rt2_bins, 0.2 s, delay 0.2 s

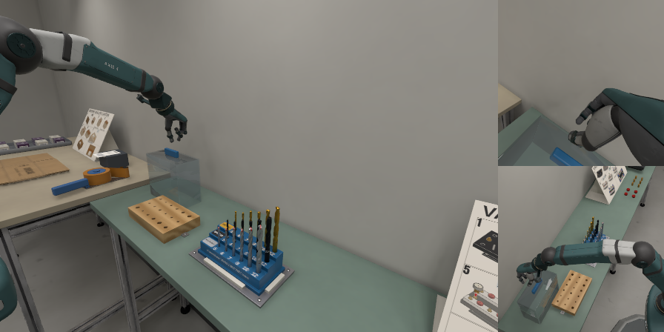R 739 60 241, 6 22 -97, 97 -24 1, 7, tips 15 31 124, 16 63 125, 7 43 74. Base. Camera 15 -613 460, 85 40 -33, 43 -90 2

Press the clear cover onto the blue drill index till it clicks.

0 117 124 128 127 129 128 237 128 128 128 128 128 128 128 128 128 128 128 128
